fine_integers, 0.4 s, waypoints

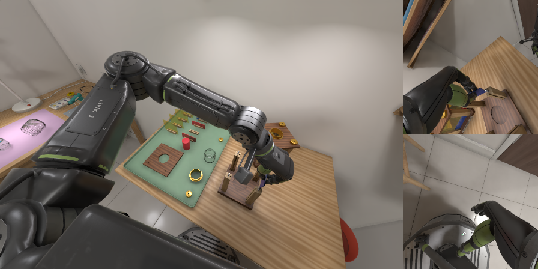R -63 -312 445, 37 52 -77, -37 -67 -64, 96, tips 15 -12 123, 21 106 124, 4 106 125, -13 107 122, -28 104 102. L 328 -108 1026, 13 -2 -99, 6 100 -1, 0, tips 15 -38 124, 24 -50 125, 6 -52 125, -10 -43 56, -22 -42 51. Base. Head 19 48. Camera 95 24 1424, 63 22 -74, 32 -95 0
-6339,-31186,44469,-23828,6523,-3092,9600,1496,-1204,12306,2110,10569,12423,396,10636,12531,-1253,10672,12161,-2814,10438,10221,32780,-10779,102642,921,30089,-179,0,1469,-3833,12397,2394,-5025,12547,595,-5239,12478,-1016,-4264,5594,-2185,-4181,5068,0,0,0,3287,8371

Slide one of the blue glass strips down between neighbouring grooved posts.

-6369,-31148,44497,-23839,6522,-3103,9600,1492,-1200,12307,2112,10562,12425,393,10631,12533,-1256,10666,12164,-2816,10434,10224,32862,-10217,102552,936,30133,-79,0,1862,-5290,11877,2133,-4104,12150,520,-4619,12208,-1054,-4214,5575,-2144,-4181,5056,23,-54,4,3281,8370
